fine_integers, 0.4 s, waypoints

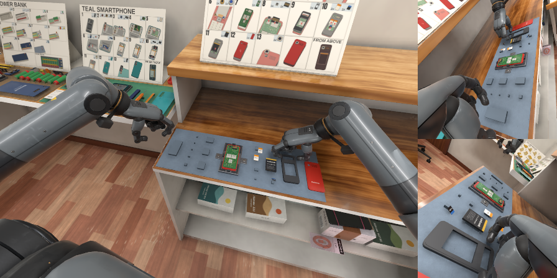R 603 -65 8, 0 0 -100, -7 100 0, 29, tips 17 15 108, 27 78 109, 6 44 75, -13 40 66. L 431 341 108, 0 0 -100, -81 59 1, 25, tips 17 -18 108, 27 -75 109, 6 -44 75, -13 -40 67. Base. Camera 125 32 506, 65 27 -71, 39 -92 0
60316,-6486,828,1152,-31358,7,2930,1691,1501,10775,2683,7794,10893,560,4369,7487,-1311,4022,6643,43135,34067,10839,14266,-27979,-93,2457,1699,-1812,10765,2651,-7464,10933,560,-4375,7481,-1309,-4006,6667,0,0,0

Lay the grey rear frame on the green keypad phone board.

60309,-6499,388,1160,-31362,10,2936,1743,1626,10762,2669,7652,10894,560,4378,7445,-1313,4021,6652,43133,34058,10845,14269,-27977,-86,2460,1697,-1796,10764,2619,-7472,10927,560,-4383,7439,-1327,-4005,6625,1,3,1
